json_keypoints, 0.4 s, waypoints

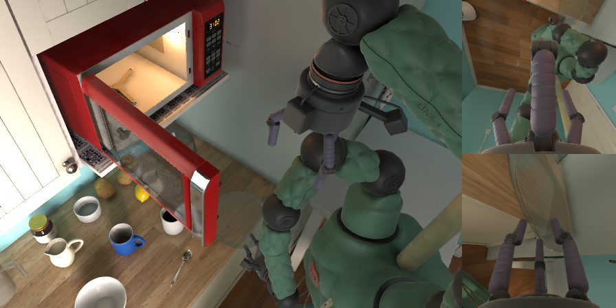R 304 -250 0, 24 -92 -31, 8 -30 95, 46. L 343 -29 769, 0 0 -100, 0 -100 0, 102. Camera 537 302 1190, -14 -63 -77, -99 14 6
{"right": {"points": [274.9, -140.2, 37.8, 301.0, -240.5, -31.0, 306.4, -260.4, 31.9]}, "left": {"points": [342.8, -28.7, 889.4, 342.6, -89.6, 769.3, 342.6, 32.4, 769.5]}}

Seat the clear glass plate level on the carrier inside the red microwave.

{"right": {"points": [275.3, -140.0, 37.6, 303.2, -246.4, -12.1, 305.3, -254.2, 12.8]}, "left": {"points": [342.7, -28.3, 889.3, 342.6, -89.2, 769.2, 342.6, 32.8, 769.3]}}
